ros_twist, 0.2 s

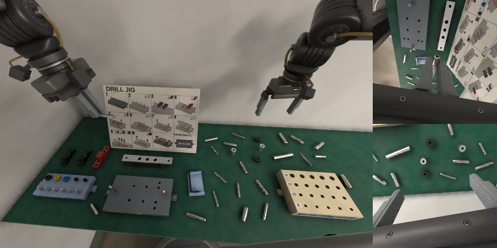R 495 -354 257, -1 0 -100, 0 100 0, 110. L 447 217 341, -6 -22 -97, 97 -23 -1, 9. Base. Camera 139 -6 602, 68 -5 -73, -8 -100 0

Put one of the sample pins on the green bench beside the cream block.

right_twist: {linear: {x: -0.002, y: 0.000, z: 0.001}, angular: {x: 0.00, y: 0.00, z: 0.00}}
right_gripper: {position: 0.110}
left_twist: {linear: {x: -0.002, y: 0.000, z: 0.001}, angular: {x: 0.00, y: 0.00, z: 0.00}}
left_gripper: {position: 0.000}
cmd_vel: {linear: {x: -0.231, y: 0.000}, angular: {z: -0.01}}
